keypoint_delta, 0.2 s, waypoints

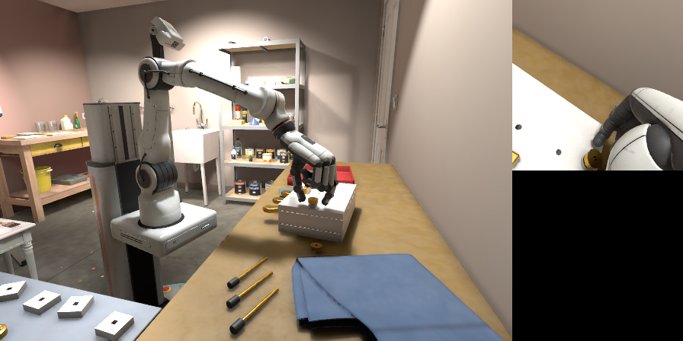R 157 270 764, 0 100 0, 89 0 -45, 26, tips 22 34 176, 22 100 178, 9 62 105, -14 58 94, -30 55 85. Base. Camera 385, 0 24 97, 100 2 0

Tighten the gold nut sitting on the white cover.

R500500500504500498496500502t500502500i500497500m500500500r500500500l500500500 B500500500
